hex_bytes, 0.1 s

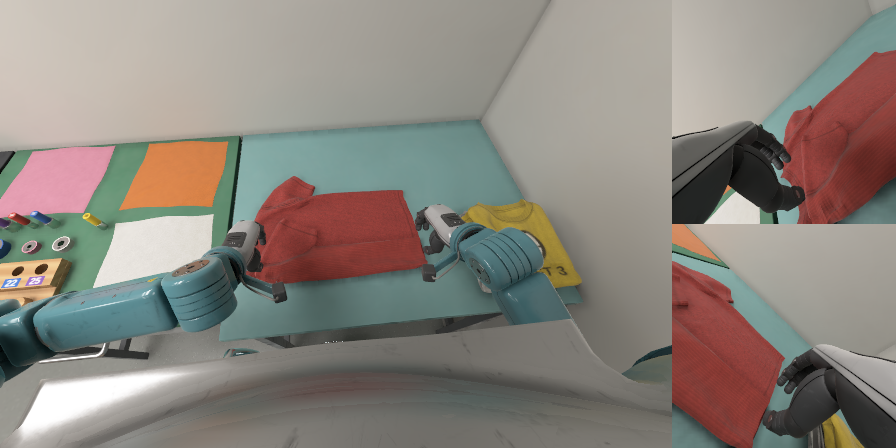R 197 504 258, -2 99 12, -10 -12 99, 37, tips 15 21 124, 21 73 125, 4 72 125. L -159 488 213, -1 99 13, 9 13 -99, 36, tips 15 -21 125, 21 -72 125, 4 -73 125. Base. Head -6 60. Camera 577, 0 87 50, 100 0 0

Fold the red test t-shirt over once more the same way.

8058A17EB8188047FF9DD80080080080080080080080080081F7387E37C97FA8069E7800800800800800800800800800800800800800800
